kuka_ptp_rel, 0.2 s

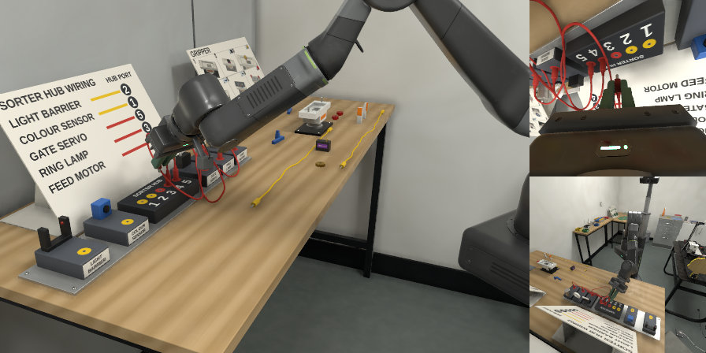R joints -55 61 65 -60 32 88, 615 549 109, 68 17 -71, -24 97 1, 11. Torso joints 460. Base. Camera -293 855 465, 78 -49 -39, -53 -85 0

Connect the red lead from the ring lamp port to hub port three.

PTP_REL {A1 0.39, A2 1.57, A3 0.63, A4 -5.39, A5 -0.81, A6 4.90}
GRIP(0.0)
